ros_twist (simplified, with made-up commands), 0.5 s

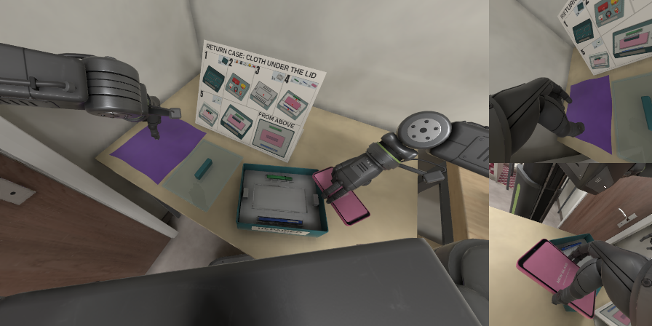R 269 -276 935, 0 0 -100, -27 96 0, 66, tips 13 -1 105, 20 78 106, 5 77 105, -9 35 47, -18 35 43. L 467 174 1026, 2 18 -98, -100 -4 -3, 27, tips 12 -12 104, 12 -66 105, 5 -36 62, -9 -34 55, -18 -33 50. Base. Camera 122 -10 1351, 54 -7 -84, -12 -99 0

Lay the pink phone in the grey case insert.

right_twist: {linear: {x: 0.021, y: 0.089, z: 0.002}, angular: {x: 0.00, y: 0.00, z: 0.70}}
right_gripper: {position: 0.051}
right_thumb: {thumb_x: 0.000, thumb_y: 0.000, thumb_z: 0.000}
right_index: {index_x: 0.000, index_y: 0.000, index_z: 0.000}
right_middle: {middle_x: 0.000, middle_y: 0.000, middle_z: 0.000}
right_ring: {ring_x: 0.000, ring_y: 0.000, ring_z: 0.000}
right_little: {little_x: 0.000, little_y: 0.000, little_z: 0.000}
left_twist: {linear: {x: 0.000, y: 0.000, z: 0.000}, angular: {x: 0.00, y: 0.00, z: 0.00}}
left_gripper: {position: 0.027}
left_thumb: {thumb_x: 0.000, thumb_y: 0.000, thumb_z: 0.000}
left_index: {index_x: 0.000, index_y: 0.000, index_z: 0.000}
left_middle: {middle_x: 0.000, middle_y: 0.000, middle_z: 0.000}
left_ring: {ring_x: 0.000, ring_y: 0.000, ring_z: 0.000}
left_little: {little_x: 0.000, little_y: 0.000, little_z: 0.000}
cmd_vel: {linear: {x: 0.000, y: 0.000}, angular: {z: 0.000}}
